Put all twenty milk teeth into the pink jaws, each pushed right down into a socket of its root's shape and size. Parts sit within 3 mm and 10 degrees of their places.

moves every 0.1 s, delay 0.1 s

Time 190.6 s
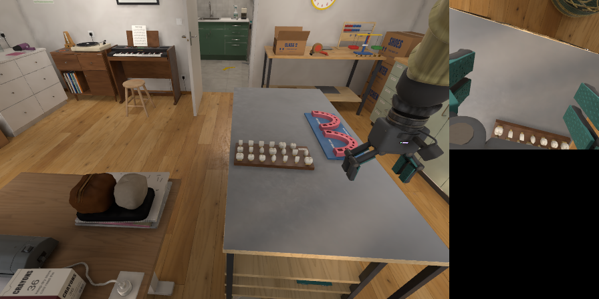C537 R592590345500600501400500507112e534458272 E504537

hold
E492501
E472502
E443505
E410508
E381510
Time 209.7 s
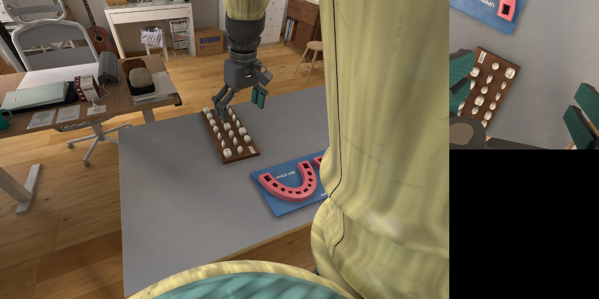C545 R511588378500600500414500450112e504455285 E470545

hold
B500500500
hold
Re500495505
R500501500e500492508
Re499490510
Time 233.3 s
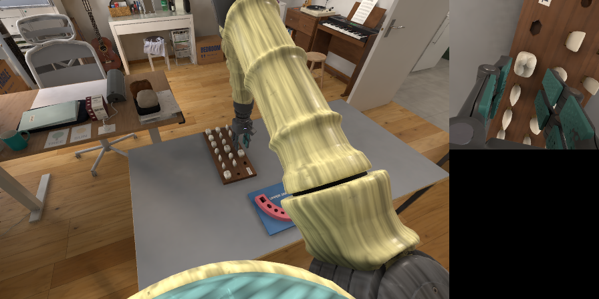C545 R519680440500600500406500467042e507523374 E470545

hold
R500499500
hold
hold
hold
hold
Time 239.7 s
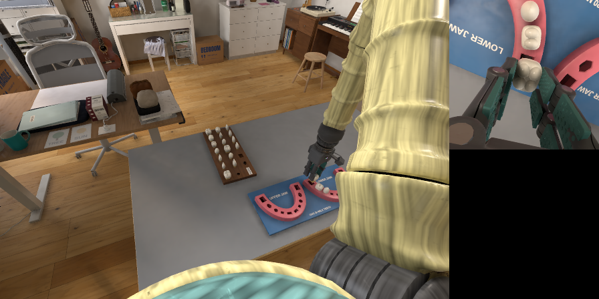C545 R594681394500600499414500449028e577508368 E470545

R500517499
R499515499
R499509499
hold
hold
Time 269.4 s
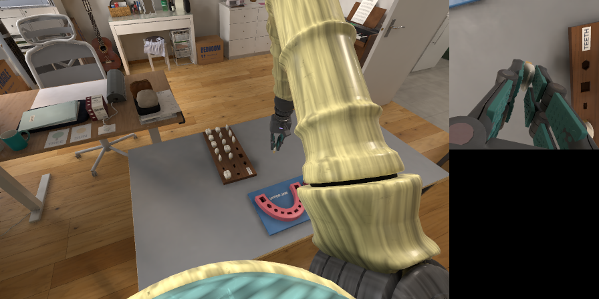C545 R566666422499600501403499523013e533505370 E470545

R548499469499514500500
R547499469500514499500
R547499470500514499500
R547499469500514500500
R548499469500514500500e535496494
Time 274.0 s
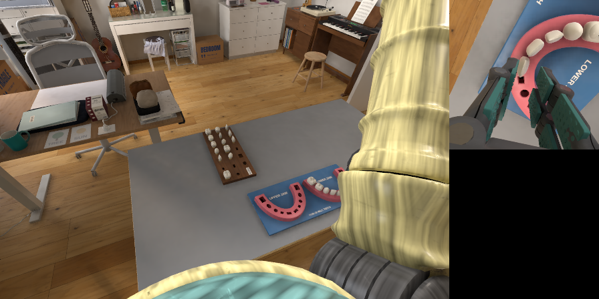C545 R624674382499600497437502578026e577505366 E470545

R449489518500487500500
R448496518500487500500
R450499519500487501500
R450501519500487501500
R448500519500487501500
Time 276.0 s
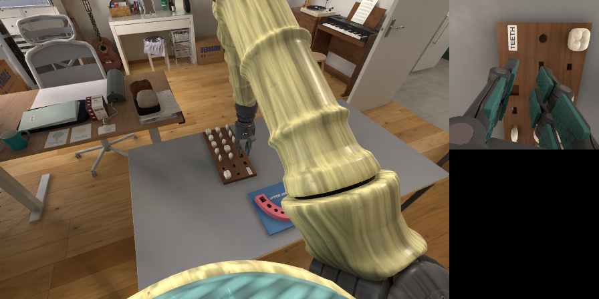C545 R515670423500600499400500490026e499510365 E470545

R451510517501488500500
R460514514501489500500
R471518510501489501500e486520505
R484517506501492501500e495515506
R493513503501496501500e500511506
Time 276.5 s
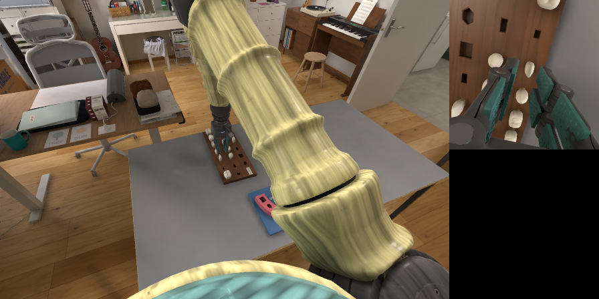C545 R494677431500600500405500469026e489521366 E470545

R498507501e502506504
R500502500500499500500e502501502
Re502499500
R500499499
R500501499
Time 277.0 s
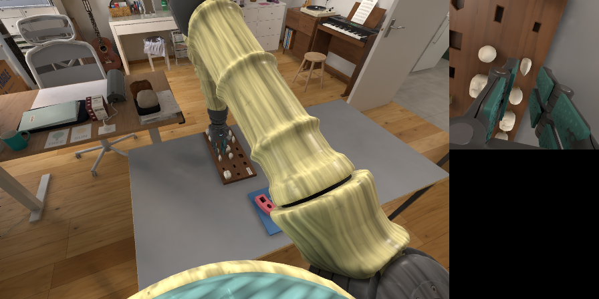C545 R493680432500600500406500467026e489522366 E470545

R500512500
R500523501
R500524501
R501517500
R500507499
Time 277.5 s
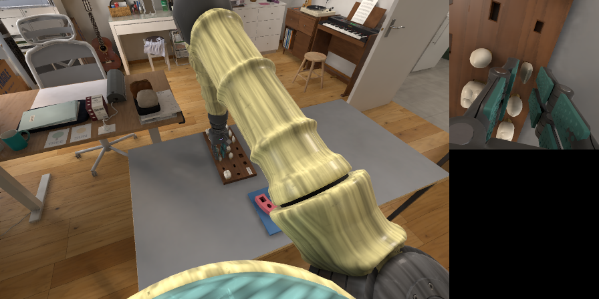C545 R493688432500600499406500467026e489529370 E470545

R500501499
hold
R500500500500500500475
hold
hold
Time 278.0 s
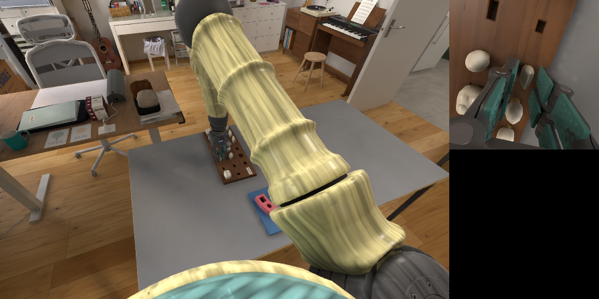C545 R493689432500600500406500467014e490530370 E470545

hold
hold
hold
R500492500
R500484500
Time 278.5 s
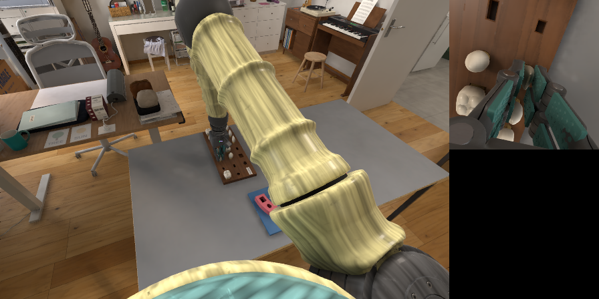C545 R493687432500600500406500467012e490529370 E470545

R500474500
R502466499e498475487
R513461496500504500500e503468485
R526462491500508500500
R540471487500509500500
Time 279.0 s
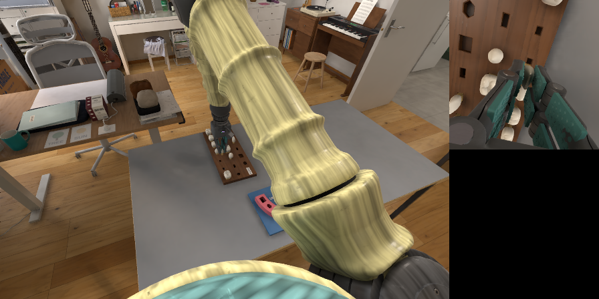C545 R499671430500600500404500472012e492514364 E470545

R549483484500509500500
R553493483499509500500
R554497483499509500500
R553499483500509499500
R553499482500510499500e531492504
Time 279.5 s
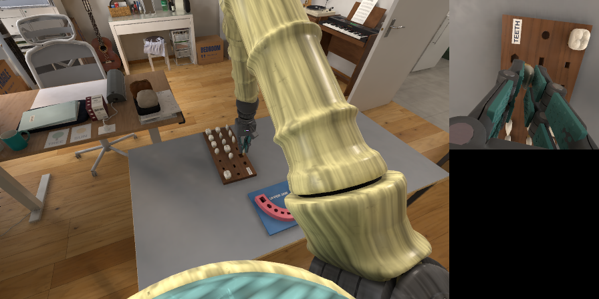C545 R527666421499600500401499489012e511504365 E470545

R553499482500510499500e533492504
R554499482500509500500e537493504
R554499483500509500500e538493503
R554500483500509500500
R553499483500509499500
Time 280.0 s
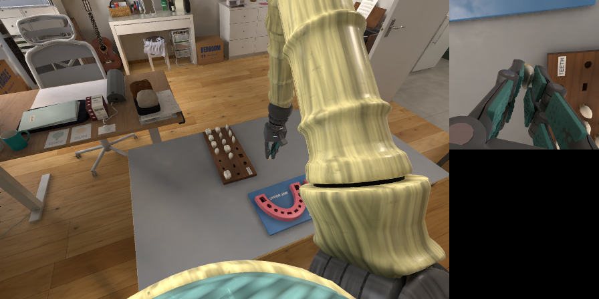C545 R559666411499600501400499508012e533500367 E470545

R553499482499509499500
R553499482499509499500
R553499482500509500500
R553499483500509500500
R553499482500510499500
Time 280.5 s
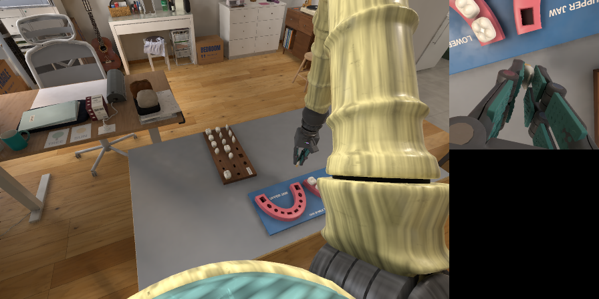C545 R587666401498600500403498525012e555498366 E470545

R552499482500510499500
R552499482500509499500
R553500482500509500500e534503495
R554501482500509500500
R553503483500509499500
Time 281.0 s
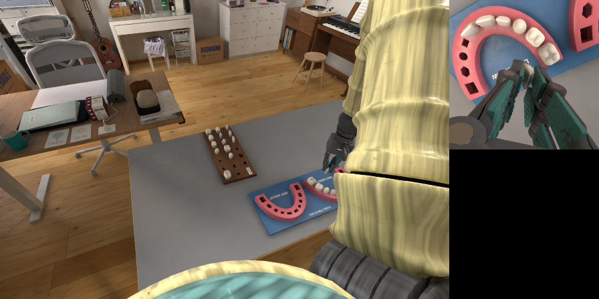C545 R613667392498600501408498540012e576499362 E470545

R551506483500509499500
R542509485500509499500
R530511490500507500500
R517511494500505500500
R507510497500503499500
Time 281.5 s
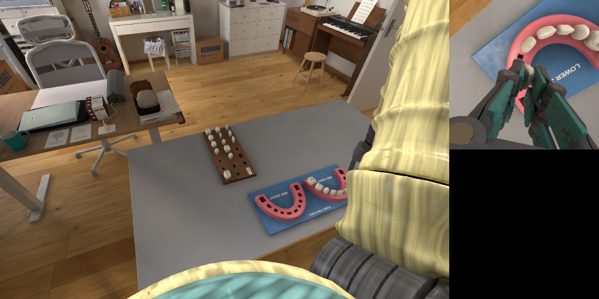C545 R633673386498600501415498553012e591505361 E470545

R502505499
hold
hold
hold
hold
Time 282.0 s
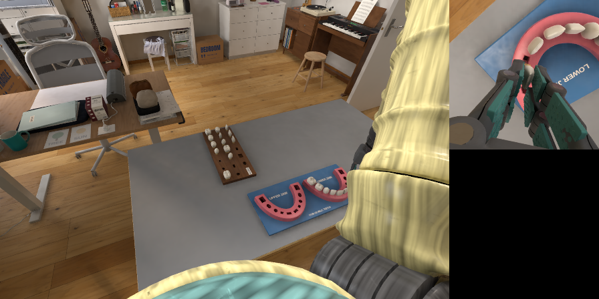C545 R633674386499600501415499553012e591506361 E470545

R499512499498501500500
R499525499497501501500
R500527499
R500520500
R499516498
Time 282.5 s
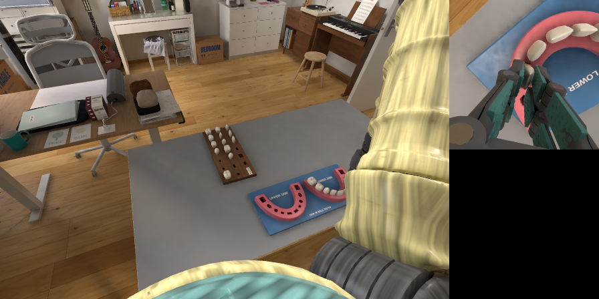C545 R633685385498600497416500554012e592515365 E470545

R498513498500500499500
R497507498
hold
hold
R499501499500500500510
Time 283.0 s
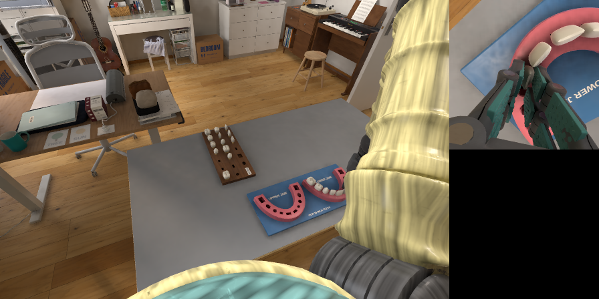C545 R632688385499600498416501554012e593517366 E470545

R499501499500500501508
hold
R501501500
R501497500
R501491501
